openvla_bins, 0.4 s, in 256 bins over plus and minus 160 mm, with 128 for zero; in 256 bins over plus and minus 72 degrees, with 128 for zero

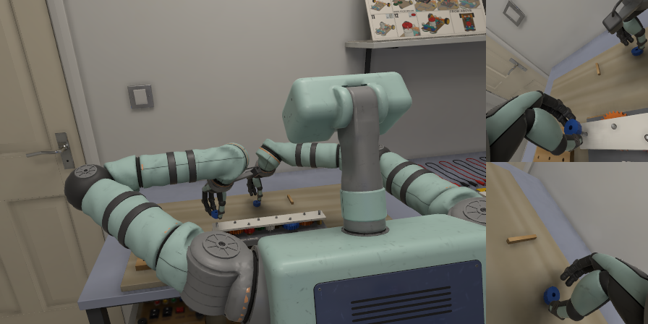R 45 112 1108, 6 93 35, -39 -30 87, 34, tips 12 16 104, 20 63 105, 6 62 105. L -72 135 871, 7 93 37, 66 23 -71, 19, tips 13 -23 104, 20 -55 105, 6 -54 105. Base. Camera 1382, -6 -93 -36

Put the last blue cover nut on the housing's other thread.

128 128 128 128 128 128 107 128 128 128 128 128 128 128 128 128 128 140 132 131 129 126 13 128 128 128 128 128 128 128 128 128 128 128 128
